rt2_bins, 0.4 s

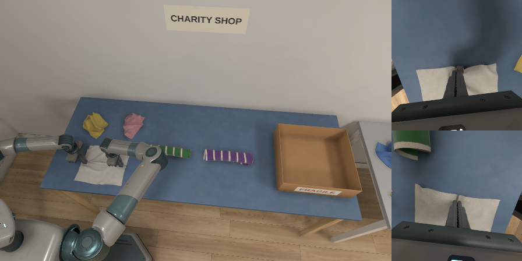R 578 -98 833, 0 0 -100, -100 1 0, 2. L 579 141 833, 0 0 -100, 100 -1 0, 2. Base. Camera -2 -655 2245, 53 7 -85, 10 -100 -2

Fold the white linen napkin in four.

0 129 128 159 128 128 128 244 128 127 158 128 128 128 245 128 128 128
